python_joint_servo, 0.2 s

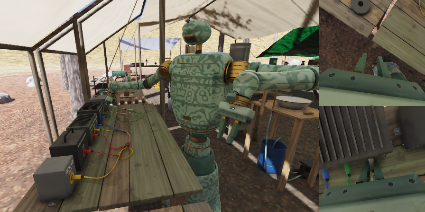R joints -24 59 36 96 81 -87 50, 348 -648 54, 31 -21 -93, -59 -80 -2, 13. L joints 119 86 -116 137 97 -80 63, 394 326 177, 39 -10 -92, -25 -97 0, 31. Torso joints 339. Base. Camera 919 511 447, -69 -67 -29, -70 72 -1
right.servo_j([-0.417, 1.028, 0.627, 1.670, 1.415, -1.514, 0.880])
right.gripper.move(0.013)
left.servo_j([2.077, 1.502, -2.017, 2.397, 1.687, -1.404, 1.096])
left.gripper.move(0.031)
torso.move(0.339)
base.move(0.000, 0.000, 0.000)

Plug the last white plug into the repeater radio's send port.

right.servo_j([-0.374, 1.050, 0.579, 1.625, 1.407, -1.481, 0.867])
right.gripper.move(0.000)
left.servo_j([2.076, 1.489, -2.018, 2.391, 1.687, -1.403, 1.102])
